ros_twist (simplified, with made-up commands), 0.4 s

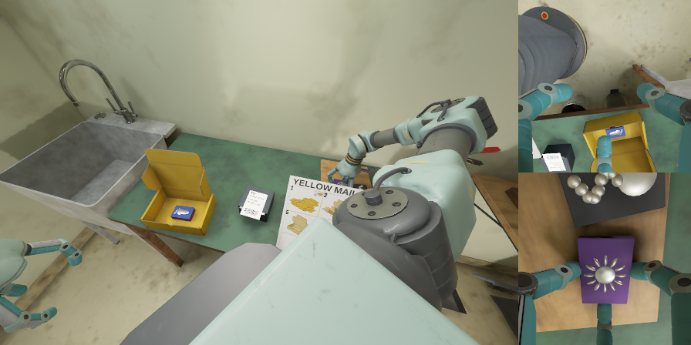R 218 -674 26, 0 1 -100, 2 100 1, 54, tips 0 -36 146, 31 20 146, -28 16 145. L 388 193 303, 0 0 -100, 57 82 0, 80, tips 0 48 147, 41 -24 146, -41 -24 147. Base. Head -42 49. Camera 83 -54 691, 49 -44 -75, -67 -75 0

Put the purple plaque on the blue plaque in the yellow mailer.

right_twist: {linear: {x: 0.004, y: 0.003, z: 0.036}, angular: {x: 0.00, y: 0.00, z: 0.00}}
right_gripper: {position: 0.040}
right_thumb: {thumb_x: 0.000, thumb_y: 0.000, thumb_z: 0.000}
right_index: {index_x: 0.007, index_y: -0.008, index_z: 0.001}
right_middle: {middle_x: -0.004, middle_y: 0.003, middle_z: 0.003}
left_twist: {linear: {x: 0.000, y: 0.000, z: 0.000}, angular: {x: 0.00, y: 0.00, z: 0.00}}
left_gripper: {position: 0.080}
left_thumb: {thumb_x: 0.000, thumb_y: 0.000, thumb_z: 0.000}
left_index: {index_x: 0.000, index_y: 0.000, index_z: 0.000}
left_middle: {middle_x: 0.000, middle_y: 0.000, middle_z: 0.000}
cmd_vel: {linear: {x: 0.000, y: 0.000}, angular: {z: 0.000}}
head: {pan: 0.00, tilt: 0.00}
